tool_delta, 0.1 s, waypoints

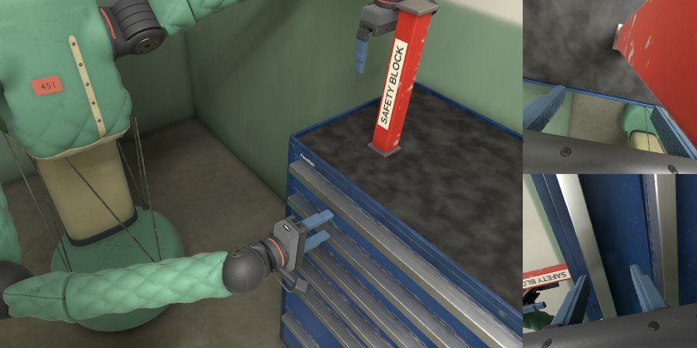R 131 680 610, 82 4 57, -4 100 -2, 52. L 258 430 876, 0 100 0, -82 0 -57, 110. Camera 848, 0 66 75, 100 0 0

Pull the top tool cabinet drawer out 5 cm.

R500480519505500500500 L500500500500500500500
